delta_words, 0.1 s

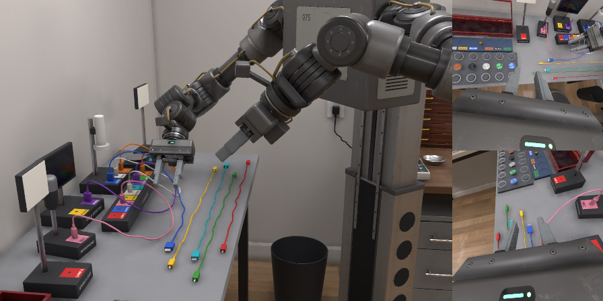R -158 466 1189, -11 60 -79, -99 0 14, 40. L -2 280 869, -66 71 27, 38 0 92, 30. Base. Camera 625, 0 31 95, 100 2 0

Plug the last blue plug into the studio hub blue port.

R right 3 down 56 near 14 tipnear 2 ccw 1 L right 0 B500500500
